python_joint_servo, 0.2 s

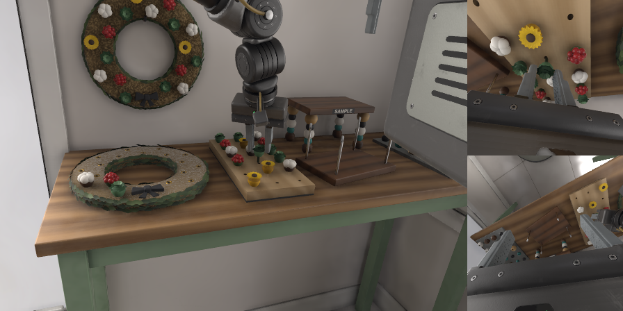R joints 144 -5 -131 104 -33 43 -159, 457 -14 334, 0 0 -100, 0 100 0, 110. L joints 91 30 -111 98 -55 -17 135, 593 192 69, 32 -12 -94, 35 94 0, 28. Torso joints 744. Camera -120 323 328, 92 -10 -37, -8 -100 5
right.servo_j([2.515, -0.083, -2.290, 1.813, -0.572, 0.747, -2.780])
right.gripper.move(0.110)
left.servo_j([1.582, 0.527, -1.935, 1.713, -0.967, -0.292, 2.354])
left.gripper.move(0.028)
torso.move(0.744)

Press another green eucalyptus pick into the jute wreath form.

right.servo_j([2.517, -0.085, -2.289, 1.809, -0.573, 0.751, -2.780])
left.servo_j([1.648, 0.598, -1.928, 1.781, -1.004, -0.252, 2.359])
left.gripper.move(0.018)
torso.move(0.743)
